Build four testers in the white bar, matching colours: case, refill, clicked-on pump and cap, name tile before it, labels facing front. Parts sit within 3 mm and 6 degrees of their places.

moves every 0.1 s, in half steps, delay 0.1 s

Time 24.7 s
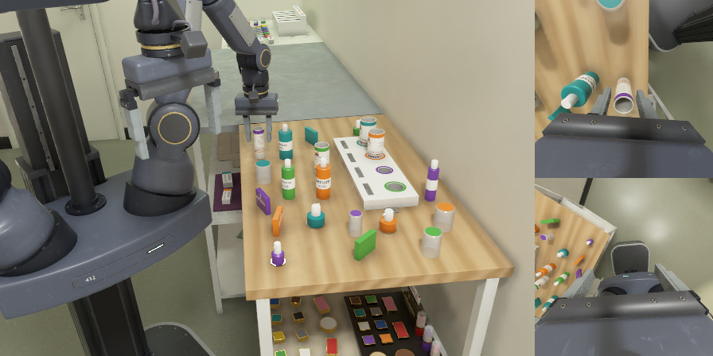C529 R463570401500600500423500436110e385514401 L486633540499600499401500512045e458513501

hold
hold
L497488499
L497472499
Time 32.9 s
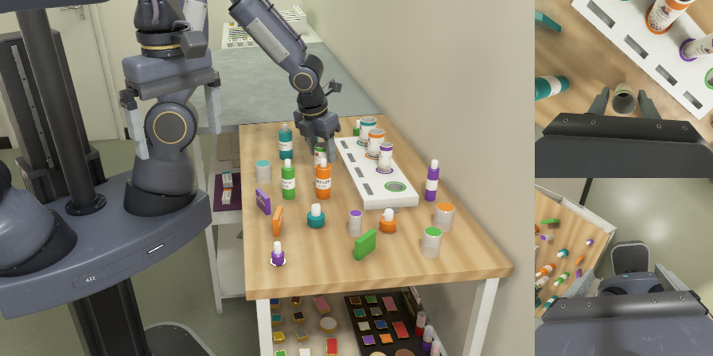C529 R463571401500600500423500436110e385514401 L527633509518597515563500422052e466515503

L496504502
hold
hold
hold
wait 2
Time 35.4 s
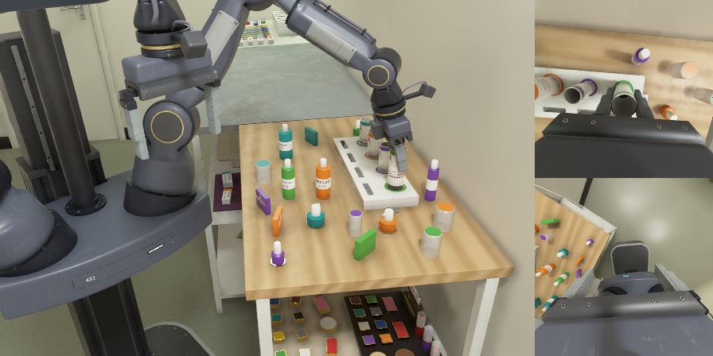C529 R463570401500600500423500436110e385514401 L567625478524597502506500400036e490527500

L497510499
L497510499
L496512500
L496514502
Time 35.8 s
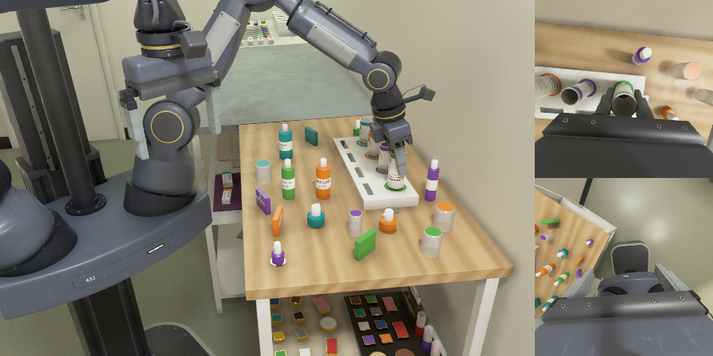C529 R463571401500600500423500436110e385514401 L567627478524597502507500400036e491528500

L498516501
L497516499
L497512499
L498508501
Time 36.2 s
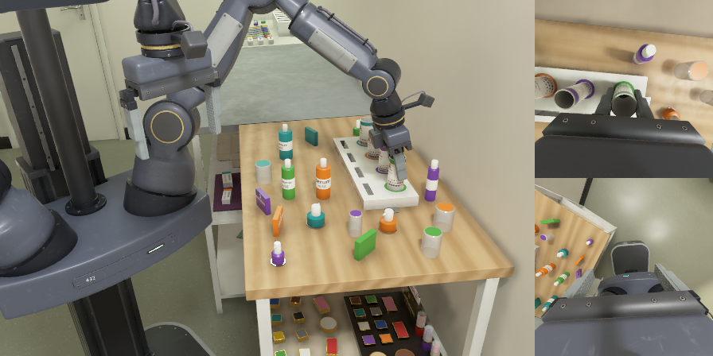C529 R463571401500600500423500436110e385514401 L567631478524597502507500400036e493529499

hold
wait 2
L497498499500500500513
hold
hold
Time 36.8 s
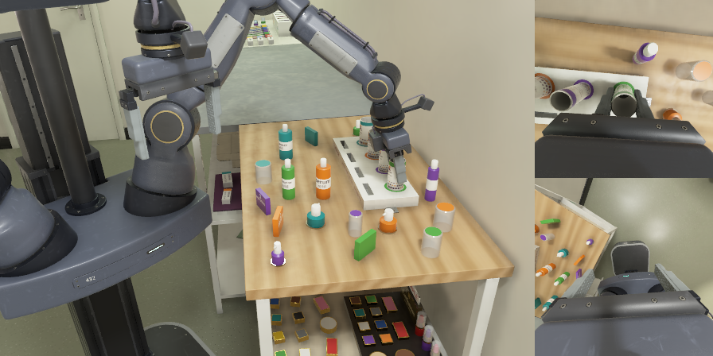C529 R463571401500600500423500436110e385514401 L567632478524597502507500400036e493529499

hold
L496498502
hold
L498496501
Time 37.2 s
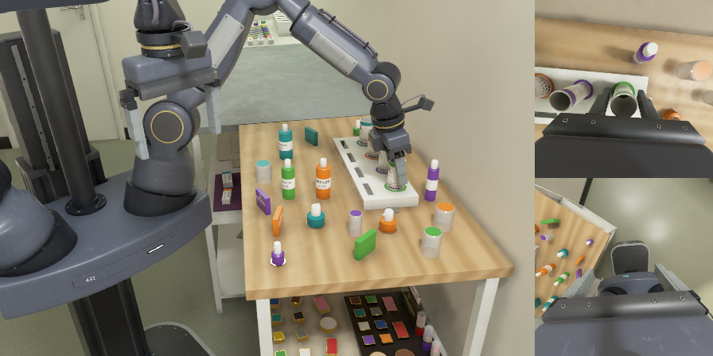C529 R463571401500600500423500436110e385514401 L567632478524597502507500400049e493529499

L498484501
L497468499
L497440499
L495422503500500500481
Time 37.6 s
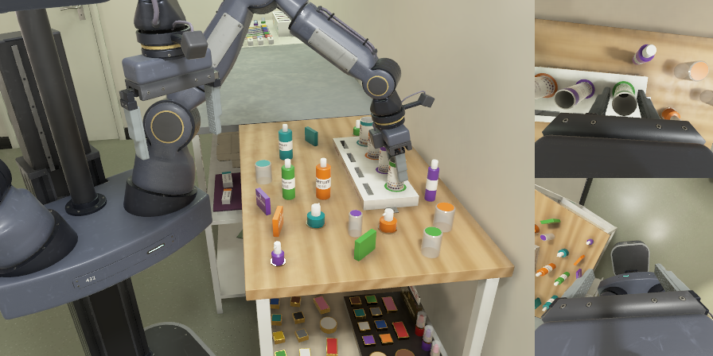C529 R463571401500600500423500436110e385514401 L567629478524597502507500400049e492528499

L486430509500498500500
L472456520499496503500
L441478545500488504500
L411492570500482509500
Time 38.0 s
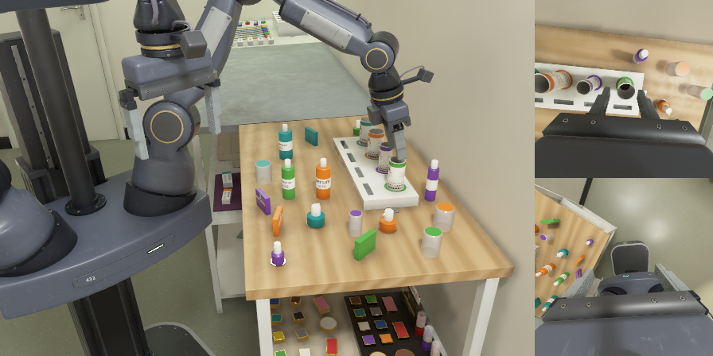C529 R463571400500600500423500436110e385514401 L565617480523597502508500400049e484523501

L391498583499478512500
L384500587497478512500
L379500591497476512500
L383498589496476511500
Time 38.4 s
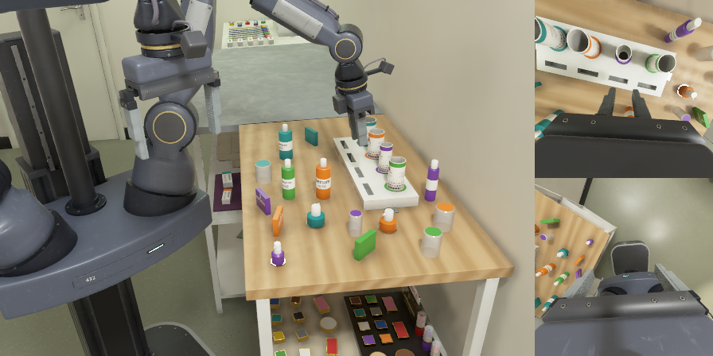C529 R463570401500600500423500436110e385514401 L544616496516599504523500403030e468516503

L383498589496476511500
L381500590497476512500
L382500588497478512500e449488475
L386498586496478511500
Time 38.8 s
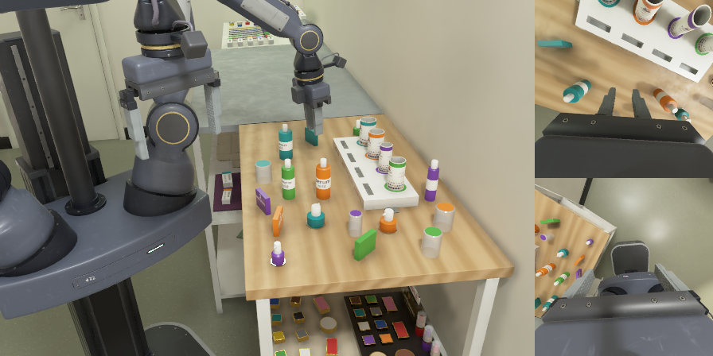C529 R463571401500600500423500436110e385514401 L519616515508600503540499408030e452512500

L400498575495480509500
L423498558497486508500
L456500534498492505500
L480500514
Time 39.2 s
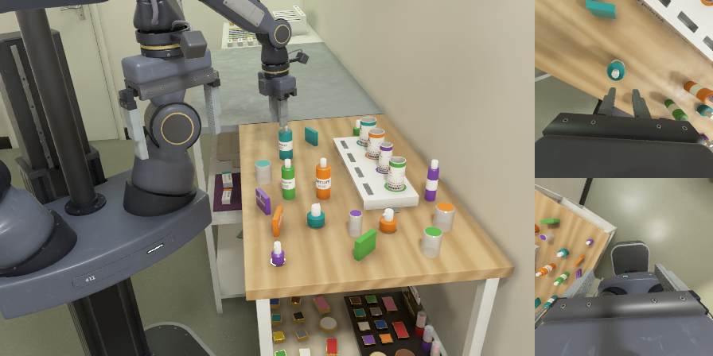C529 R463570401500600500423500436110e385514401 L499616530501600500552499414030e446510496

hold
hold
hold
hold
hold
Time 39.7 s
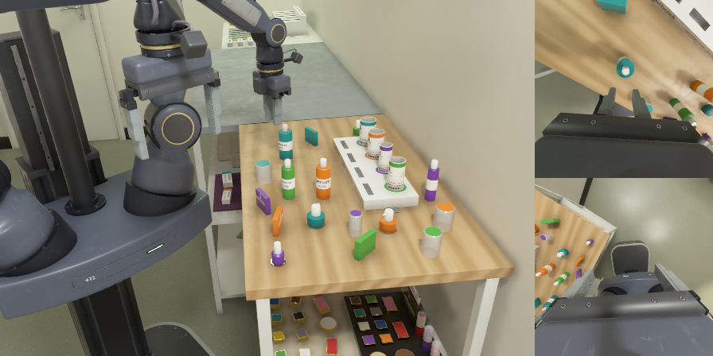C529 R463570401500600500423500436110e385514401 L497616532500600500553499415030e446510496

L507498506
L514500511
L526504519
L535510523
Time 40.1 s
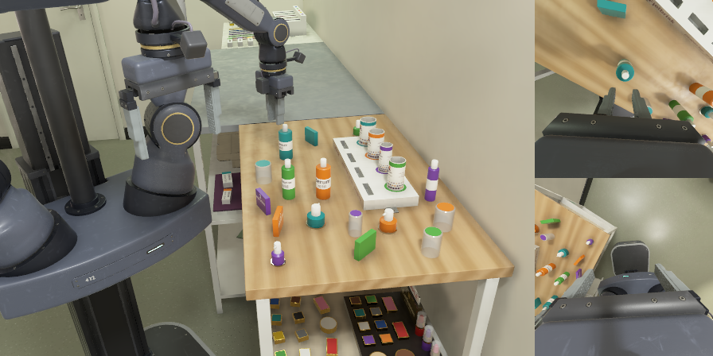C529 R463570401500600500423500436110e385514401 L499616533500600500553499415030e447511496

L531524519
L516532510500500500471
L504528505
L498518501
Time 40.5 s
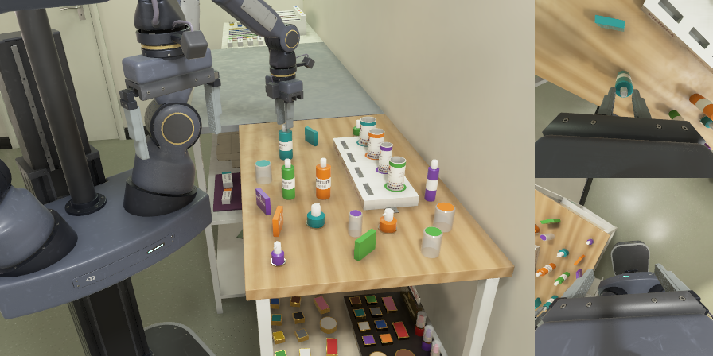C529 R463571401500600500423500436110e385514401 L505622537500600499553500415027e456512500

hold
hold
hold
L507492501500502500500
L525476502500506500500
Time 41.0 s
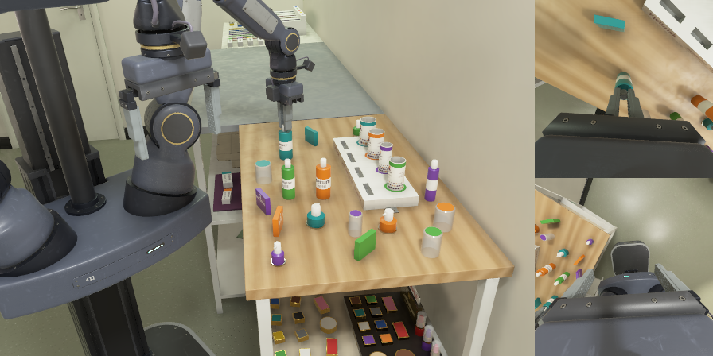C529 R463571401500600500423500436110e385514401 L505623537500600500553500415013e458513501

L563440504500516500500
L598408507500526500500
L623392509502532499500
L634394509501534497500
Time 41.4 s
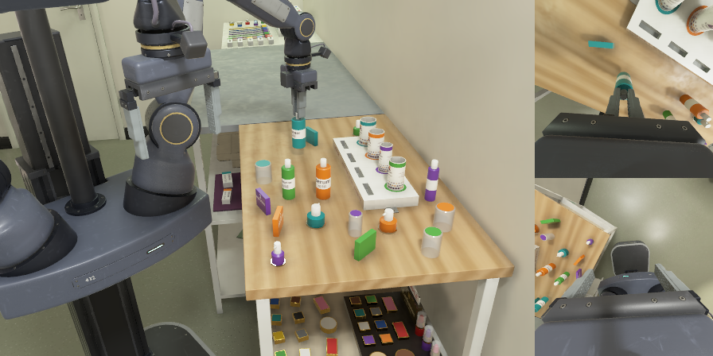C529 R463570401500600500423500436110e385514401 L517612538500600500544500410013e460514502

L636418508499534498500
L637448510499534498500
L625478508500532500500
L606492506501526497500
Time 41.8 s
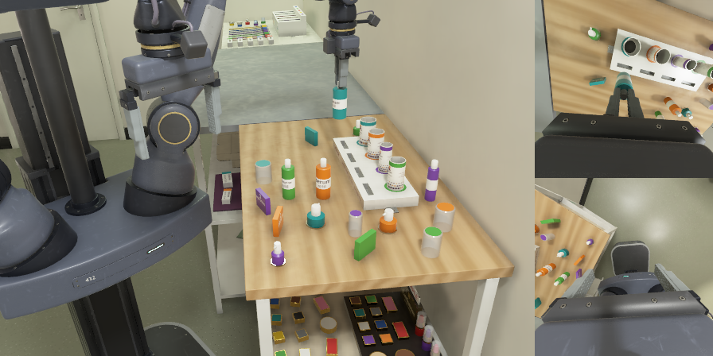C529 R463571401500600500423500436110e385514401 L546595540500600500521500402013e477521506

L566498505501518497500
L530498504
L508504503
L501512502
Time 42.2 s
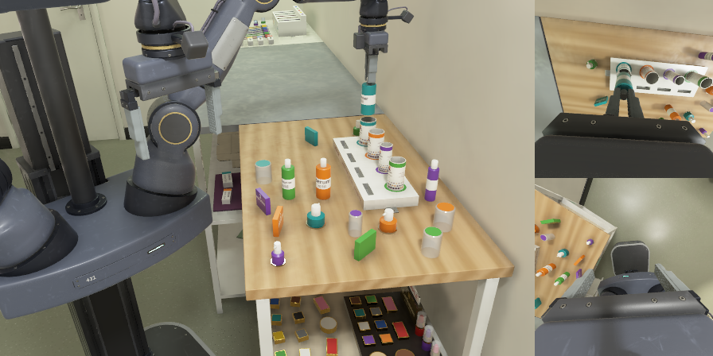C529 R463571401500600500423500436110e384514401 L562594541500600500507500400013e490530508

hold
L496502500
hold
hold
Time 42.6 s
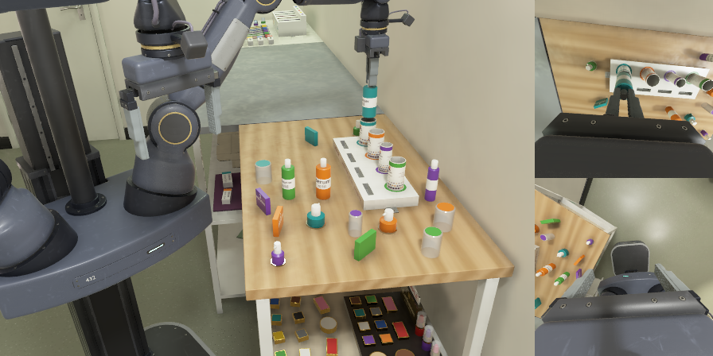C529 R463571401500600500423500436110e384514401 L562596541500600500507500400013e491530508

hold
L497500499500502500500
L497504499
L497510497e502504508
L496512500e502504508
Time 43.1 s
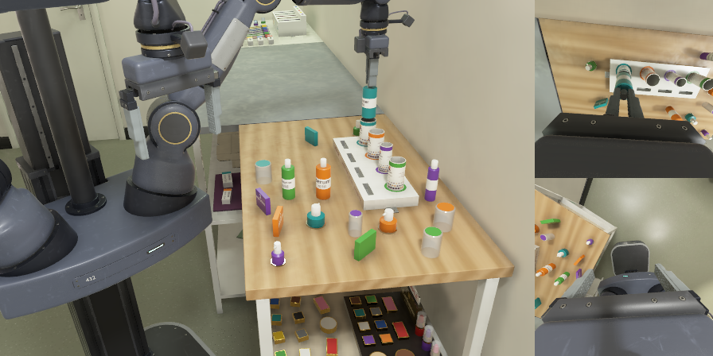C529 R463570401500600500423500436110e385514401 L562597541500600500506500400013e491530508

L496514502e504504505
L496516502500500500500e505504502
L497522499e506504504
L496528500
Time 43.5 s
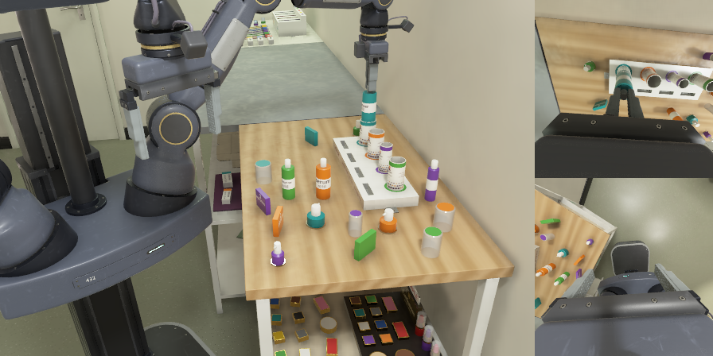C529 R463570400500600500423500436110e385514401 L562600541500600500506500400013e491530509

L497530499
hold
L497516499
hold
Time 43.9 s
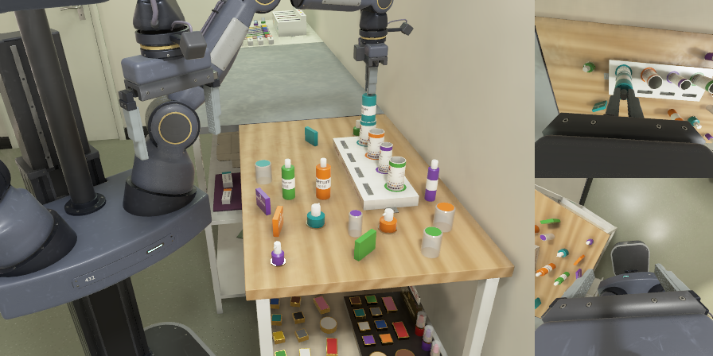C529 R463571400500600500423500436110e385514401 L562602541501600500506500400013e491531509

L497518499
L497534499
L497552499
L497566499
L496570500
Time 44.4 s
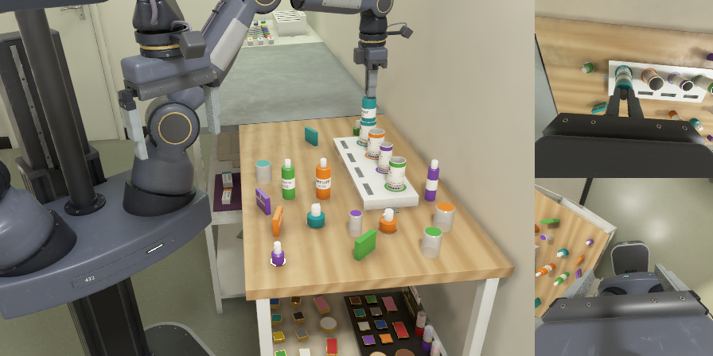C529 R463571400500600500423500436110e385514401 L562605541501600500506500400013e491531509

L496570500
L496564500
L496556500
L496548500
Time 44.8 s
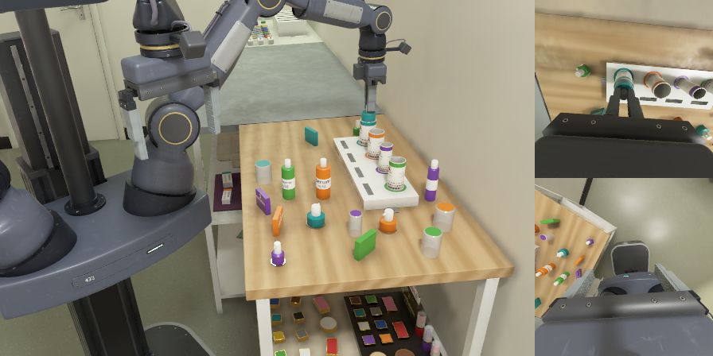C529 R463571400500600500423500436110e385514401 L562616541501600500506500400013e494533510

L496544500
L496540500
L496532500
L495524498
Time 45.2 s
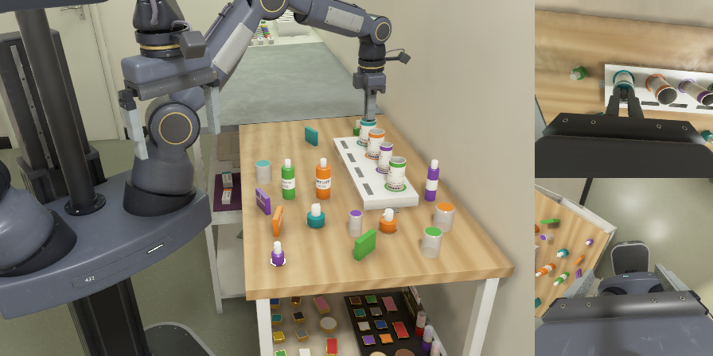C529 R463570400500600500423500436110e385514401 L562620541501600500506500400013e495534510

L495514498
L496502500
L496490500
L496480500
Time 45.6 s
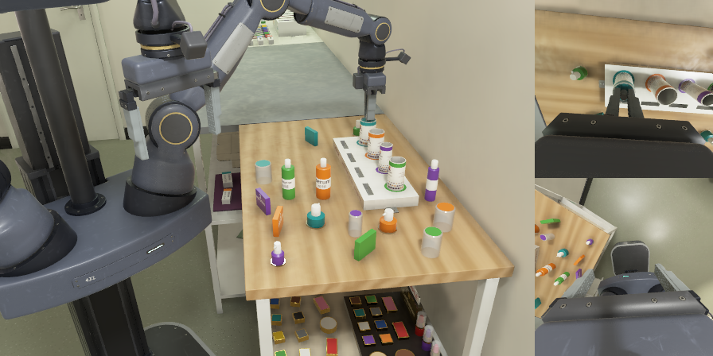C529 R463571401500600500423500436110e385514401 L562620541501600500506500400013e494534510

L495478498
hold
hold
hold
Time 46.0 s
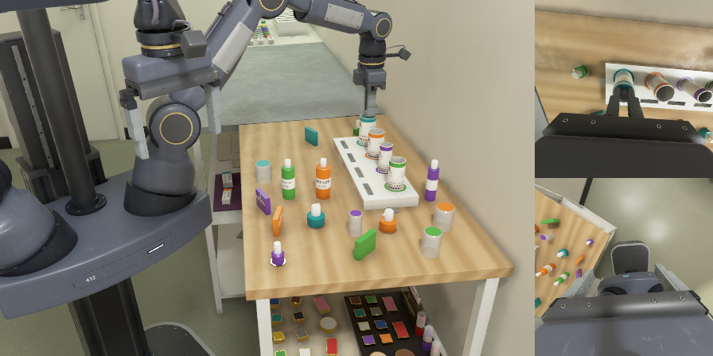C529 R463570401500600500423500436110e384514401 L562617541500600500506500400013e494533510

hold
L497508499
L497516499498500501514
L497512499
hold
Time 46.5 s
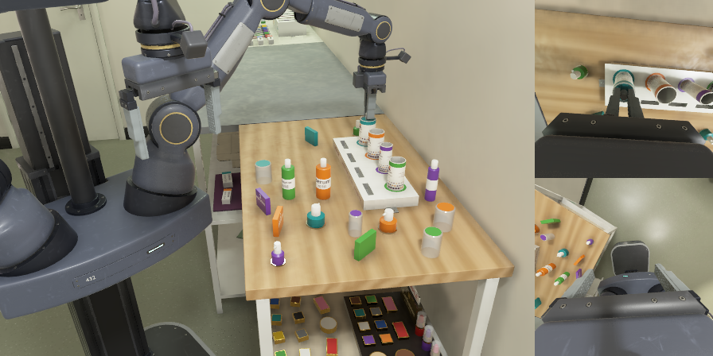C529 R463570401500600500423500436110e384514401 L562620541500600500506500400013e494534510

hold
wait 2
L496496502
L496484502
L496468500500498500500
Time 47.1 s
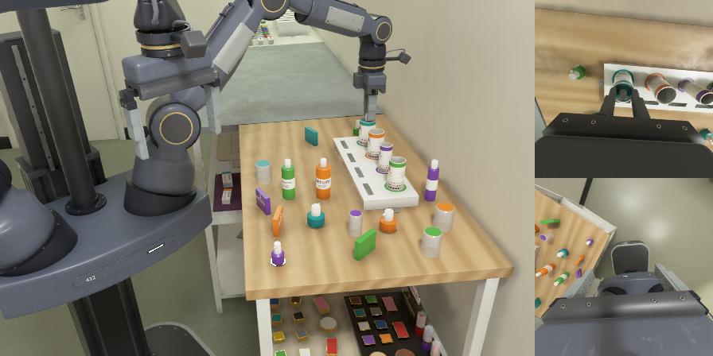C529 R463570401500600500423500436110e385514401 L562620541500600500506500400027e495534510

L490452487500492500500
L479444468500482500503
L457458432500466500500
L439480401500450500500
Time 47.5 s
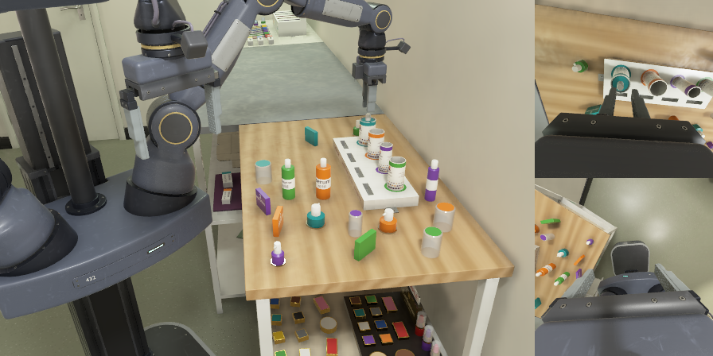C529 R463570401500600500423500436110e385514401 L560611538500600500512500401027e491530508

L428494381500440500500
L424498379500436500500
L422498375500434500500
L423498377500434500500
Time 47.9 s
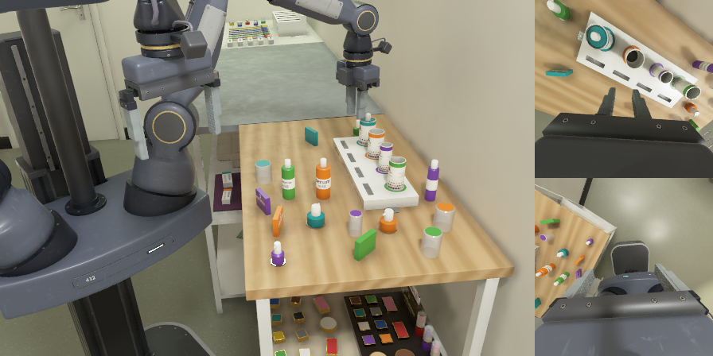C529 R463570400500600500423500436110e385514401 L546609514500600500551500414030e475519502

L422498375498432501500
L422498375498434501500
L428498383498438501500
L439502401498446501500
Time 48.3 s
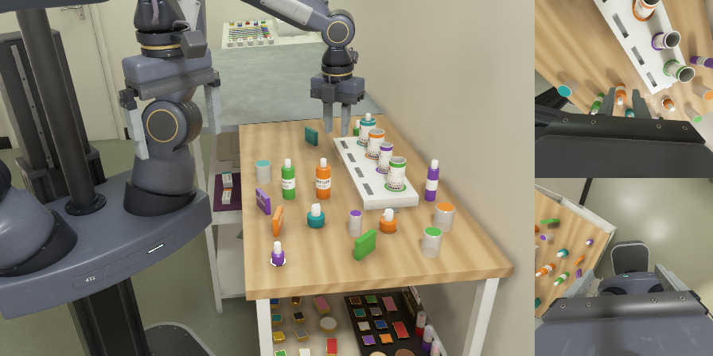C529 R463570401500600500423500436110e385514401 L531609488500600500584500446030e462514503

L460514437498464501500
L479528470500482500500
L490532489
L497526497
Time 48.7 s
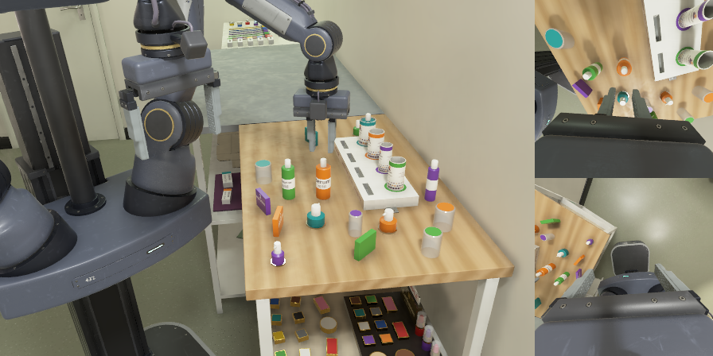C529 R463571400500600500423500436110e385514401 L522612474500600500596500471030e461514503

L498514501
L496504502
hold
hold
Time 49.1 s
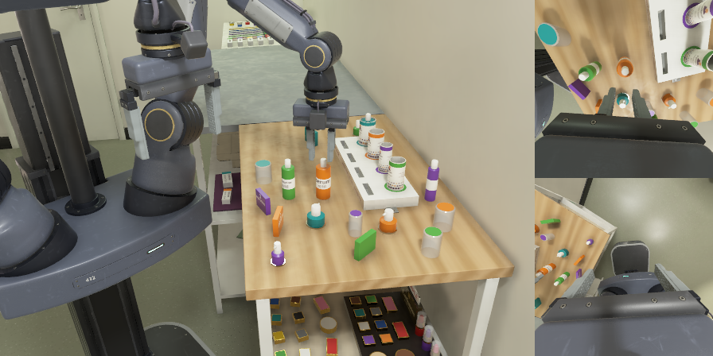C529 R463570401500600500423500436110e385514401 L522616473500600500596500472030e463514503

hold
L502498508
L504500518
L507504534
L509510542
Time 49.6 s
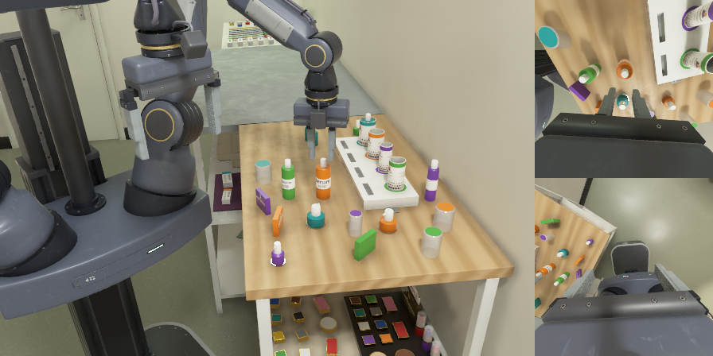C529 R463571401500600500423500436110e385514401 L523616476500600500596500472030e463514503

L507522534
L503532521500500500470
L500528509
L496518502
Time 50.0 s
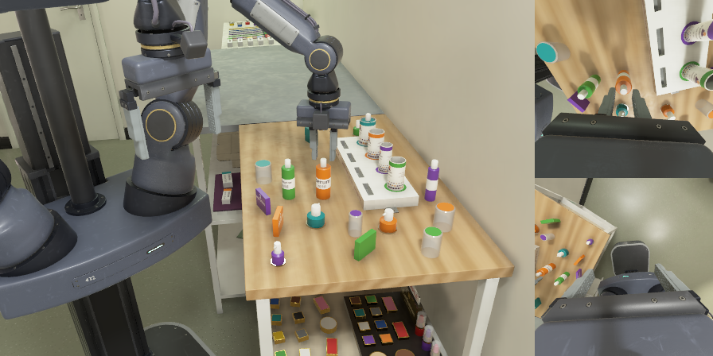C529 R463571401500600500423500436110e385514401 L524621482500600500596500472030e465515502

L496506500
hold
hold
L506492508500506500500
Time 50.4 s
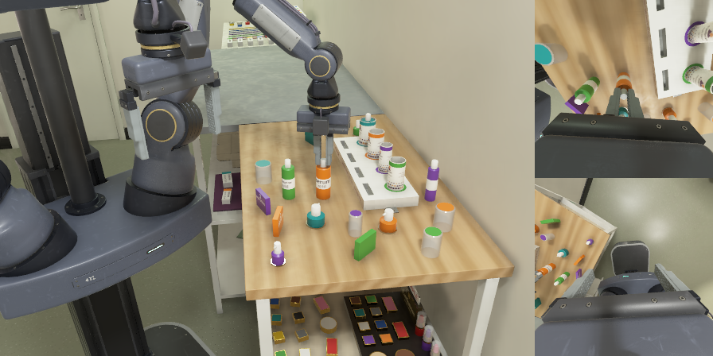C529 R463571401500600500423500436110e385514401 L524623482500600500596500472013e466515502

L516476519500518500500
L542444542500540500500
L567412568500560500500
L583396585500574500500
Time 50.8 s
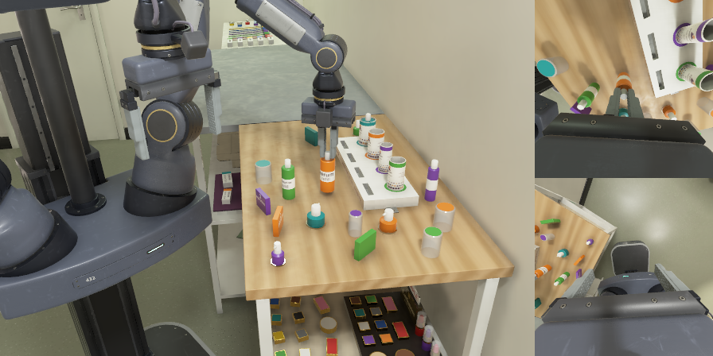C529 R463571400500600500423500436110e385514401 L529618486500600500591500458013e466515502

L592392594502586499500
L593416596501590497500
L589446593499586498500e572532504
L580474582500576500500e578540510
